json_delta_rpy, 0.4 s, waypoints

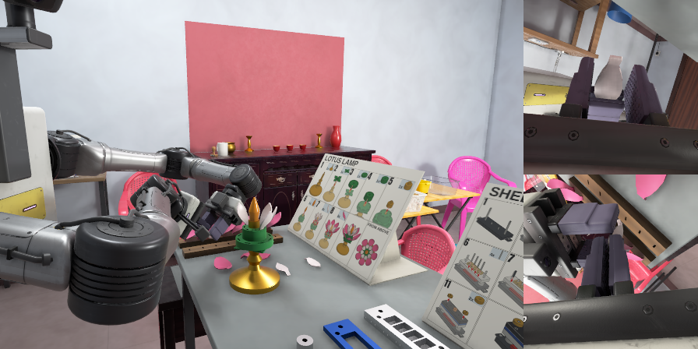R 412 202 904, 41 68 -60, -46 -42 -78, 3. L 428 229 883, -52 -55 -65, 79 -60 -13, 34. Base. Camera 580 -598 1178, -2 98 -17, 100 2 0

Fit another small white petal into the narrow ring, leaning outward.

{"right": {"position": {"x": -1.7, "y": -2.4, "z": -1.0}, "rotation": {"roll": 0.1, "pitch": 0.5, "yaw": -0.2}, "grip": 0.00}, "left": {"position": {"x": 6.7, "y": 7.0, "z": 1.1}, "rotation": {"roll": 0.6, "pitch": -0.2, "yaw": 0.2}, "grip": 0.40}, "base": {"forward": 0.0, "left": 0.1, "turn_left": 0.0}}
